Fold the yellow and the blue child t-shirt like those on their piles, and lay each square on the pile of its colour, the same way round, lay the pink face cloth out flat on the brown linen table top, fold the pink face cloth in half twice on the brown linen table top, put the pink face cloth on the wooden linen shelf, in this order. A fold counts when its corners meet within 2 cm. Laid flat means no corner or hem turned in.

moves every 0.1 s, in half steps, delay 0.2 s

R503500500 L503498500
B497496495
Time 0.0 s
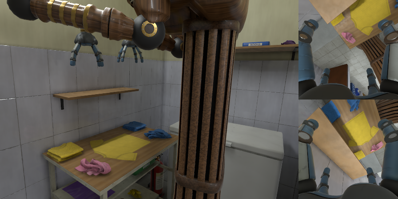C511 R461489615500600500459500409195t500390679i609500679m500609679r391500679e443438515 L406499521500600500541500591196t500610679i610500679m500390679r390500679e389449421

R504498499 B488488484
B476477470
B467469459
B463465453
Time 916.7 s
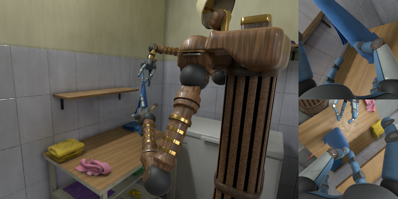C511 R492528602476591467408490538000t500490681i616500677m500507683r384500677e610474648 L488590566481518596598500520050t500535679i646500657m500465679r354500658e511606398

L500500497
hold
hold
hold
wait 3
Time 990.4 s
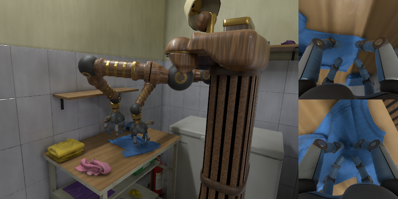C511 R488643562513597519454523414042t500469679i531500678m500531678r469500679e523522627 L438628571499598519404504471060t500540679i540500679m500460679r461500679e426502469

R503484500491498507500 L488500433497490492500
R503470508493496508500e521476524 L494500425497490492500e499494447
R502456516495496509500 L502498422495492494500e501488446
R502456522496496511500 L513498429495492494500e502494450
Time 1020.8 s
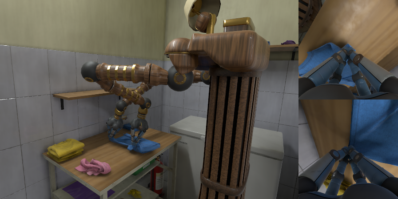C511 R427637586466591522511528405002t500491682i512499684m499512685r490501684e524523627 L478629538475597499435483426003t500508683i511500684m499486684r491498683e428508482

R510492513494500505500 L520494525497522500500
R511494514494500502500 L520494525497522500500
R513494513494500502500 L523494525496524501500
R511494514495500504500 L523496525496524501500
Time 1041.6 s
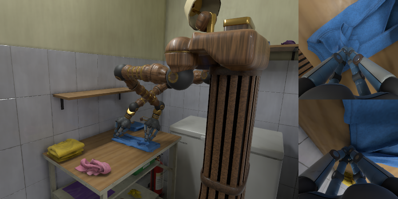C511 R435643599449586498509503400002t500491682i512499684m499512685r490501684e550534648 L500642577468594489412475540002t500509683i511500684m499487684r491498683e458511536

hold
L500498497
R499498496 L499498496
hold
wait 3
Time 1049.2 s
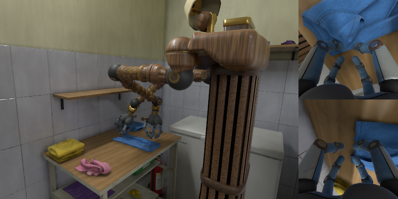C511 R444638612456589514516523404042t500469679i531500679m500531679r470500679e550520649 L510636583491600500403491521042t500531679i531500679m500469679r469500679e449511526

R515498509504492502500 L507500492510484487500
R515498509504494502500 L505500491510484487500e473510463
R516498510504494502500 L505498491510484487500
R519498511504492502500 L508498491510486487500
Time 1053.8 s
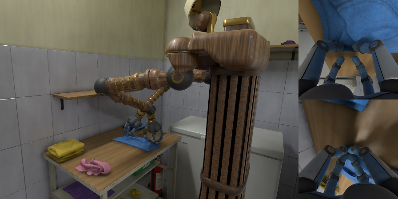C511 R457646621450585515530533411007t500487680i511499681m498514681r487500680e564524656 L516646580516596522403520486041t500530678i531500679m500469679r469500679e436531501

R502498496t500509499m502490500r509500501
Rt500511499m502489499r510500499
R500498497t500511496i488501495m502488496r511500496
Rt500513492i482500492m502482492r517501492
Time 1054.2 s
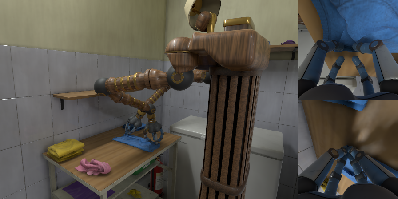C511 R458645621450585515530533411004t500488684i511500684m498512684r489499684e564524656 L516646580516596522403520486042t500531679i531500679m500469679r469500679e436531501

R500500497t500517490i477500488m501478489r521501489
Ri477500488m500479489r521501489
hold
Li501500500
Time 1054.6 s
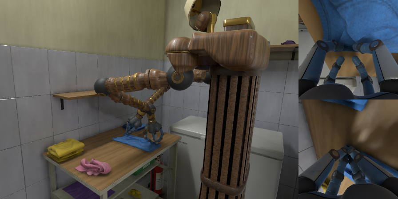C511 R458645621450585515530533411002t500489683i509500684m500510684r491499683e564524656 L516646580517596522403520486042t500531678i531500679m500469679r469500679e436531501

Lt500501501
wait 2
R500496497
R500494497
R500492497 L500502497
R502492499
R502492499
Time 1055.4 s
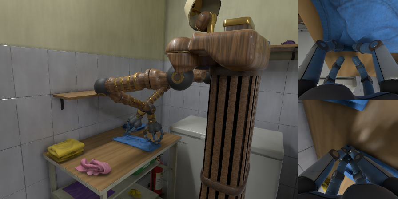C511 R458645621450585515530533411002t500489683i509500684m500510684r491499683e564523656 L516646580516596522403520486042t500531679i531500679m500469679r469500679e436531501

R500492497
R500492497 L502502499i500501501
R500492497
Lt500502501
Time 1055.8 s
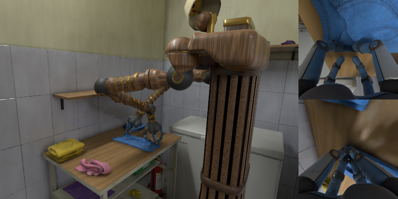C511 R458643621450585515530533411002t500489683i510500684m500511684r491500683e564522657 L516646580516596522403520486041t500530679i531500679m500469679r469500679e436531502

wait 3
Li501500500
Rt500505496i496500495m500495495r503500496
Rt500504496i497499495m501496495r502501496 Lt500503500
Rt500512493i485499492m501485492r513501493
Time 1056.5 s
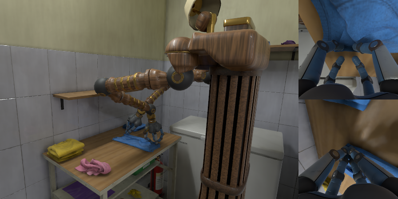C511 R458642621450585515530533411002t500489683i510500684m500511684r491500683e564522657 L516646580516596522403520486041t500530679i530500679m500469679r469500679e436531502

Rt500516493i478499491m501478491r520501491
Rt500517493i477499491m500477491r522500491 Lt500502501i501501500
Ri477499489m500477489
L500502497t500502502i502501501
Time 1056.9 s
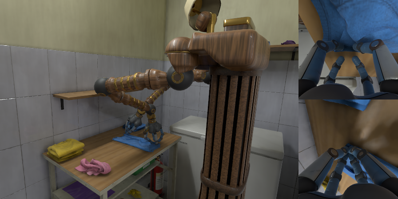C511 R458643621450585515530533411002t500490682i510501683m500511684r490500684e564522657 L516646581516596522403520486042t500531678i530500679m500469679r469500679e436531502

hold
hold
hold
Rt500504496i497500496m501496495r503501496 Li501500501
hold
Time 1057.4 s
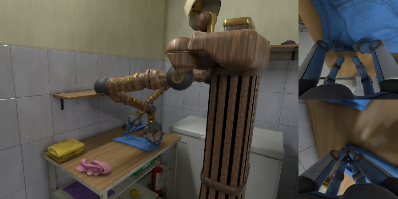C511 R458642621450585515530533411001t500490683i509500683m499511684r490500683e564522657 L516646580516596522403520486042t500531679i531500679m500469679r469500679e436531502

Rt500509494i490500493m501489493r510501493
Rt500514494i481500492m501481492r518500492
Rt500516493i477499490m500476490r522499491
Li502500500
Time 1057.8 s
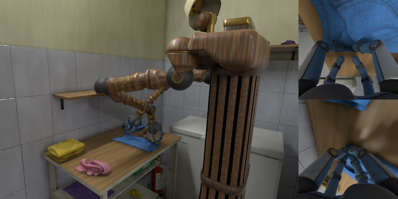C511 R458643621450585515530533411002t500490681i510501683m500512683r489501683e564522657 L516646580516596522403520486042t500531679i530500679m500469679r469500679e436531502

Ri477499488r522499489
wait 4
R500500497 Li501501501
R499504496 Lt500503501
R498506494
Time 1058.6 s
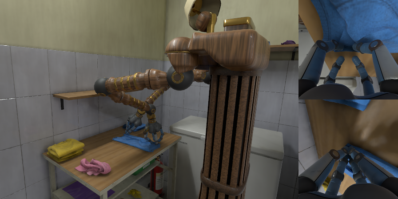C511 R458643621450585515530533411002t500490682i509501684m500511684r491500684e564522657 L516646580516596522403520486042t500530679i531500679m500469679r469500679e436531502

R501506494
R501506494
R501506494
R499504493
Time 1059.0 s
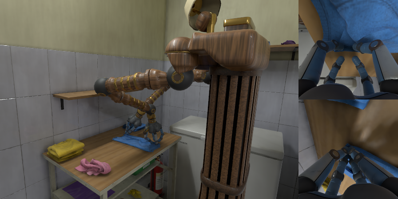C511 R457644620450585515530533411002t500490682i509501684m500511684r491500684e564524656 L516646580516596522403520486042t500531679i531500679m500469679r469500679e436531502

R501504494
hold
R500502497
hold
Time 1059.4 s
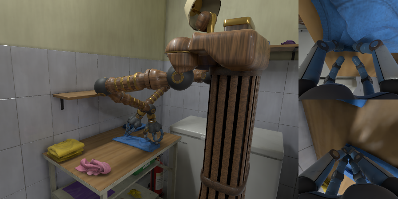C511 R457645620450585515530533411001t500490683i509500683m500511684r490500684e564525656 L516646580516596522403520486042t500531679i531500679m500469679r469500679e436531502

hold
R508500497 L508502497
R516500495 L518502496
R525500496 L525502496i502500500
R528500496 L530502496t500502501
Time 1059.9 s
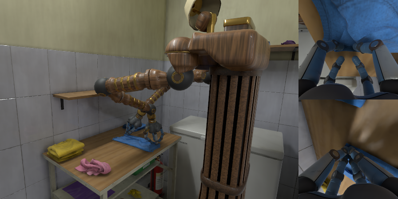C511 R459645619450585515530533411001t500490683i509501683m500511684r490500684e565525656 L517646580516596522403520486043t500532679i531501679m500469679r469500679e437532502

R529500498 L532502498e512510518
R531500501 L533502500t500501501i502499501e512504521
R531500504 L532502502i501499501e512512518
R531500504 L534502504e514518517
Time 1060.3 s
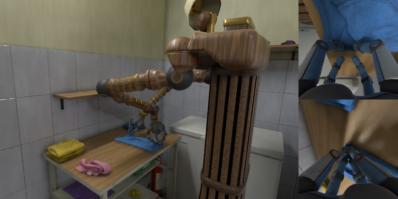C511 R465645619450585515530533411001t500490683i509501683m499511684r490500684e570525658 L523646580516596522403520486043t500532679i532501679m500469679r469500679e439533506

R532500508 L532502505t500500501e512512518
R530500509 L532504508
R530500512 L531504511i500499500
R528500513 L530502512t500501500
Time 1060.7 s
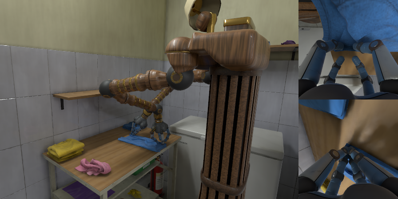C511 R471645621450585515530533411002t500490683i509501683m499511684r490500684e576525660 L530646582516596522403520486042t500531680i532500679m500469679r469500679e442536511

R527500515 L528502513
R525500516 L527502515
R524500514 L524502514t500501500
R521500514 L523502513
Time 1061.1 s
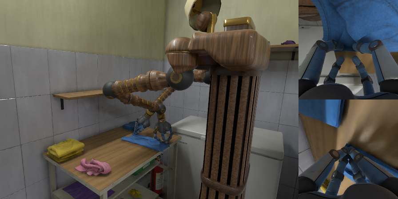C511 R477645625450585515530533411002t500490683i509501683m499511684r490500684e582524662 L536646586516596522403520486042t500531679i531500679m500469679r469500679e446538516

R518500514e507488502 L520502512
R514500512e504488502 L516502510
R508500507e500496500 L509502505i500500501
Re497498500
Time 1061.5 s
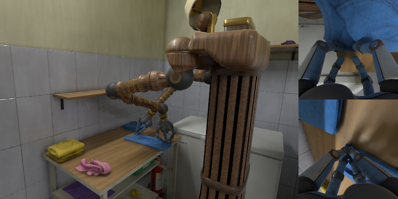C511 R481645628450585515530533411002t500490683i509501683m499511684r490500684e585522663 L540646589516596522403520486042t500531679i531500679m500469679r469500679e449539519

hold
L500502500
R500500497 Li500501500
B500498500
B500489500
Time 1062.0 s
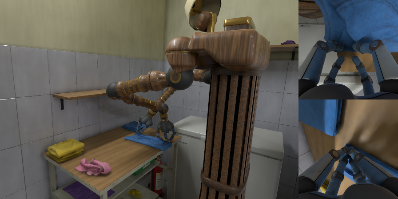C511 R481645628450585515530533410002t500490683i509501683m499511684r490500684e585521663 L540646589516596522403520486042t500531679i530499679m500469679r469500679e449539520

B500476501
Li501500500 B500466501
L507502505 B500464500
B500472500
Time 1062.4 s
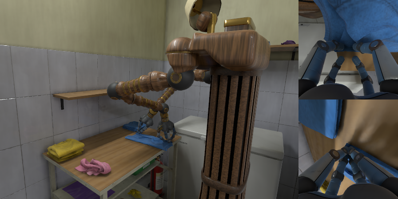C511 R485645633450585515530533411002t500490683i509501683m499511684r490500684e590521670 L543646594517596523403520485042t500531679i530500679m500469679r469500679e454539527

Li501500500 B500486500
hold
Li502499500
hold
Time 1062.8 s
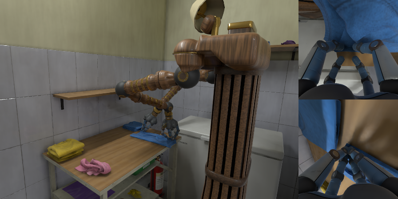C511 R492645643449585514530533410001t500490683i509501683m499511684r490500684e595521677 L551646604516596522403519485042t500530679i530500679m500469679r469500679e459539533

hold
hold
Lt500502501i501501501
hold
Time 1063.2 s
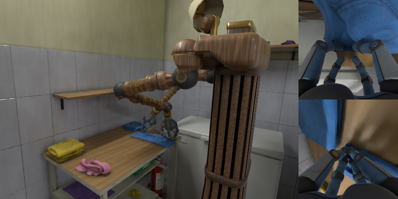C511 R490645641450585515530533411002t500490683i509501683m499511684r490500684e595521676 L549646602516596522403520485041t500530679i531499678m500469679r469500679e458539533

hold
hold
R500498497 L500498497
hold
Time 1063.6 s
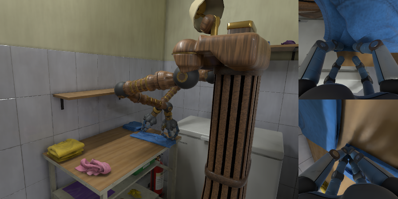C511 R491645642450585515530533411001t500490683i509501683m499511684r490500684e595521676 L550646602516596522403520485042t500531679i531500679m500469679r469500679e459539533

hold
hold
Li500501500
Li499500500
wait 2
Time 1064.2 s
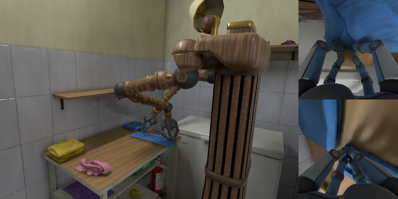C511 R491645642450585515530533411002t500490683i509501683m500511684r490500684e595521676 L550645602516596522403520485042t500531679i531500679m500469679r469500679e458539533

hold
hold
hold
Li501500500
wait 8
Lt500501500
R502500499 L502500499
R504500505 L505500503
R509498511 L507500509
R512498516 L511500514
R514500517 L515500516t500500501
R516500520 L516500518
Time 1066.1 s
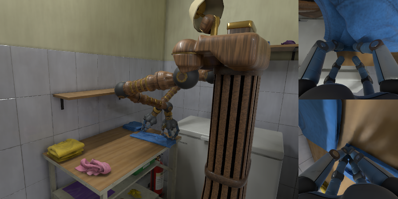C511 R492645643450585515530533411002t500490683i509501683m499511684r490500684e597520677 L551646604516596522403520485043t500531679i531500679m500469679r469500679e460539535

R519500521 L516500520
R519500524 L519500524
R519498524 L519500524
R520498525 L519500524e520500522
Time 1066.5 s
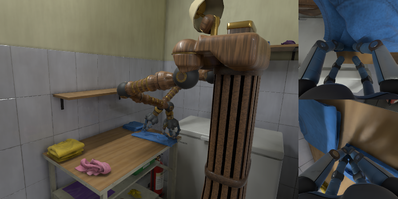C511 R496645648450585514530533411002t500490683i509501683m499511684r490500684e601518678 L554646609516596522403520486042t500531679i531500679m500469679r469500679e464540539

R518498526 L519500524i500500501
R518500526 L519500524t500501500
R519500524 L519500524
R519498524 L517500522
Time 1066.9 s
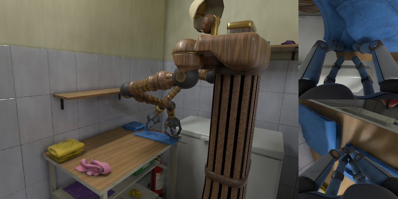C511 R500645654450585515530533411002t500490683i509501683m499511684r490500684e606516678 L558646615516596522403520485042t500531679i531500679m500469679r469500679e468540544

R517498522 L516500520i500500499
R516498520 L515500519
R515500519 L516500518
R512500516 L514498514e515496516
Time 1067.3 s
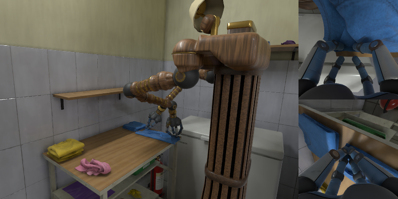C511 R504645660450585514530533411002t500490683i509501683m499511684r490500684e610514679 L562646620516596522403520485042t500531679i530500679m500469679r469500679e472541548

R510498513 L510498513e513496513
R507498505
L502500499
hold
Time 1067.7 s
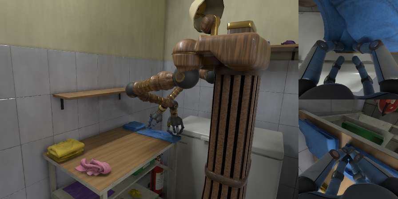C511 R506645664450585515530533411002t500490683i509501683m499511684r490500684e612512679 L564646624516596522403520485042t500531679i530500678m500469679r469500679e475541550

hold
hold
hold
Lt500500499
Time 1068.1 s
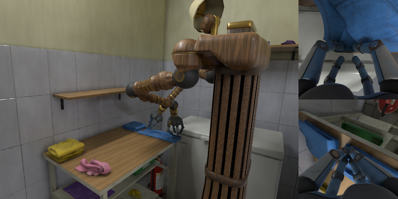C511 R506645664450585515530533411002t500490683i509501683m500511684r490500684e612512679 L564646624516596522403520485042t500531678i530500678m500469679r469500679e475541550

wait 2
R500496497 L500492497
R500490497 L500486497t500500501
R500488497 L499482498
R500486500 L498482497
R500486500 L495482497
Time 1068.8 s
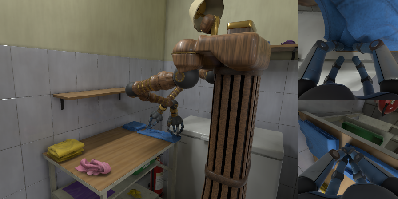C511 R506644663450585515530533411002t500490683i509501683m500511684r490500684e612511679 L564643624516596523403520485042t500531679i530500678m500469679r469500679e474540550

R500486497 L493482495
R500488497 L491482492501502504500
R500490497t500505496i494499497m500492496r506500497 L488484492502502506500
Rt500504496i497500495m500495494r503501495 L492490496
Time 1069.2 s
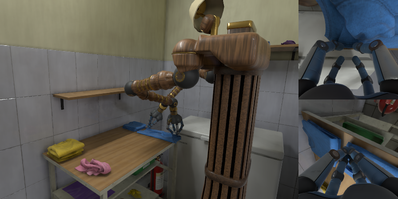C511 R506641664450585515530533411002t500490683i509501683m500511684r490500684e612509679 L563640623515596523403519486042t500531679i530500678m500469679r469500679e472537549

Rt500504496 L498496497
Rt500504497m500495495
Rt500506497i493500495m500491495r507500495
Rm500490495r508500496 L498498497501500502500
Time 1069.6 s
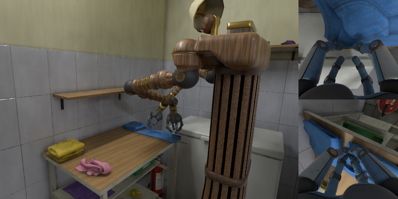C511 R506641664450585515530533411004t500490680i511501681m500513682r489501681e612508679 L561639623514596523403518486042t500531679i530500678m500469679r469500679e472536549

R500494497t500500498i498500497m500496496r502500497 L480494491503502508500
R502490499t500488500i511500499m500510499r490500499 L458488485504504515500e485472494
R502490499t500480499i523500501m501519498r478500501 L437484481505506516500e476464486
R500492500t500483500i520500499m500521500r481500499 L424484478505506516500e467466475
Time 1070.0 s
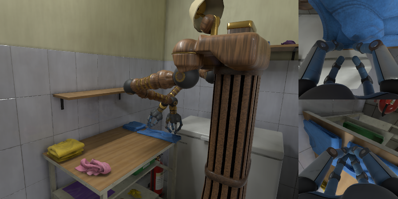C511 R506640664450585515530533411007t500488679i512501680m500514681r487501680e612507679 L557637621509596525401512488042t500531679i530500678m500469679r469500679e470533548

R498494501t500488499i513500499m500513499 L411486478505504516500e461464467
R500494500m500505499 L407490482505504516500e461466464
R500494500500498500500i501499500 L407490489505504516500e466466466
L411494497505506516500e471468470
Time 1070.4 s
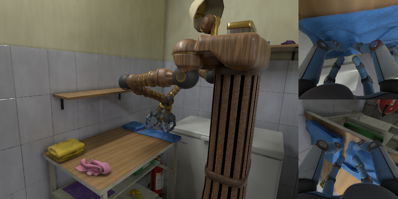C511 R506639664450585515530533411043t500469679i531501679m500532679r469501679e612506679 L537635617499596529400501492042t500531679i530500678m500469679r469500679e462525541

R500496500r500499500 L418496503505506516500
Rt500501500i499499500m500499500r501499500 L423498510505504516500
L427500514505504516500
R502498499502500499500 L428502519507504515500e494488492
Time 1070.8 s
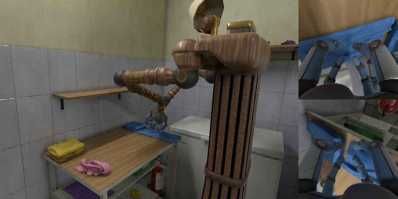C511 R506638665450585514531533411043t500469679i531500679m500531679r469500679e612505679 L518634619489594533401489496042t500531679i530500678m500469679r469500679e456520535

R500496500 L428504521507504515500e496490495
L429504523507504515500e496492495
L432506523506504513500
L436506525506504513500
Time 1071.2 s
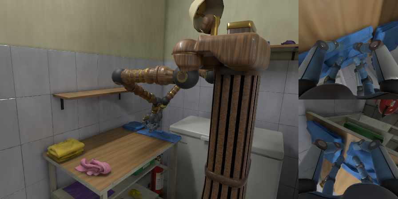C511 R506638665450585515531533411042t500469679i531500679m500531679r469500679e611504679 L502635624480590538402478499042t500531679i530500678m500469679r469500679e455517533

R499498498501498502500 L439508526504502512500
L446508525504502512500e504506505
R502498499 L453506524505504509500e504506505
L461506521505502509500e505508506
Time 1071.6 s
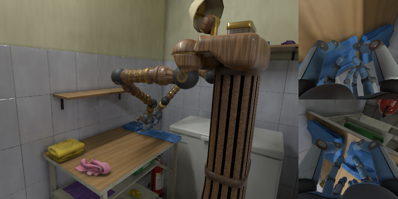C511 R505638665449585514532534411042t500469679i531500679m500531679r469500679e612505679 L488637630472587541405469501042t500531679i530500678m500469679r469500679e454517532

L474504513e504506505
hold
hold
hold
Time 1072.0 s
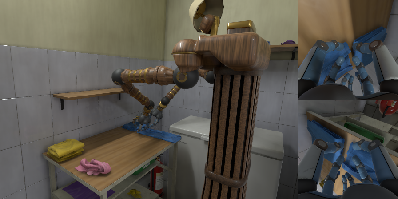C511 R506638665449585514532534411042t500469679i531500679m500531679r469500679e612505679 L482638634470585542406466501042t500531679i530500678m500469679r469500679e455518533

hold
hold
R500502497 L500502497
R500506497 L500508497
R499510498 L500512497
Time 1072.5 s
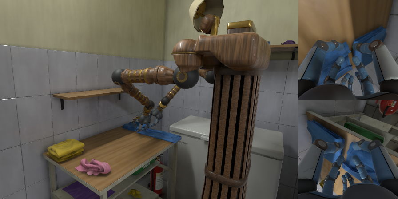C511 R506639665449585514532534411042t500469679i531500679m500531679r469500679e612505679 L482638634469585543406466501042t500531679i530500678m500469679r469500679e455518533

R499512498 L500512497
R500512497 L499512498
R500512497502500499500 L499512498502502499500
R502512499 L500514497
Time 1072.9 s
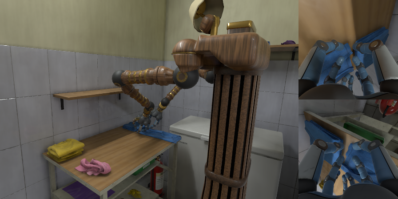C511 R505641665449585514532534411042t500469679i531500679m500531679r469500679e611508679 L482641634469585542406466501042t500531679i530500678m500469679r469500679e455521533

R500512497 L500514497
R500510497 L502510499
R500508497 L502508499
R500504497
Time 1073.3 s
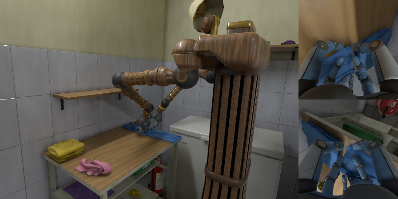C511 R505644666450585515532534412041t500469679i531500679m500531679r469500679e611510679 L482644634470585543406466502042t500531679i530500678m500470679r469500679e455523533

hold
Rm501502501 Lm501498501
L499500498
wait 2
R500500497t500503500i497500500m501499501r503500500 L500500497t500497500i498500501m501501501r503500500
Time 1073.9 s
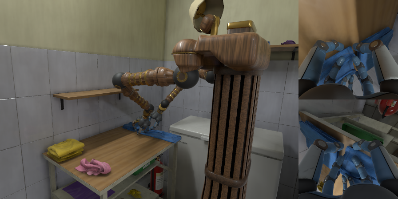C511 R505645665450585515532534412040t500469679i531500679m500529678r469500679e611511679 L482645634471585543406466502041t500531679i530500678m500471678r469500679e455524533

R502500496t500505500i495500500m501497501r505500500 L503502498t500495500i496500501m501504501r505500500
R502502493t500505500i495500500m500496501r505500500 L505502496t500495500r505500500
R502502493t500505500i494500500m500496501r506500500 L505502496t500495500i494500500m501504501r505500500
R503502495t500505500i494500500m501496501r506500500 L505504496t500495500i494500500m501505500r505500500
R503502495t500505500i494500500m501496501r506500500 L505504496t500495500i494500500m501505500r505500500
